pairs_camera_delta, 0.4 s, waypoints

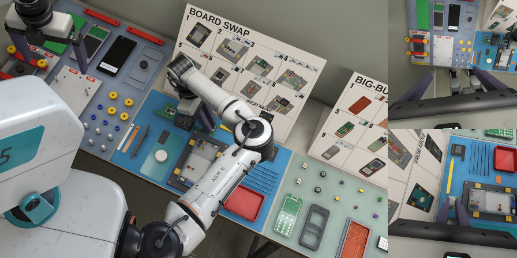R 49 -13 1298, 32 56 76, -42 81 -42, 18. L -333 -162 1009, -7 43 90, 98 21 -2, 128. Base. Camera 2031, 7 -43 -90

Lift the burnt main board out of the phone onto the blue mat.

R: position x=+0 y=+0 z=+1 grip=+15 | L: position x=+0 y=+0 z=+0
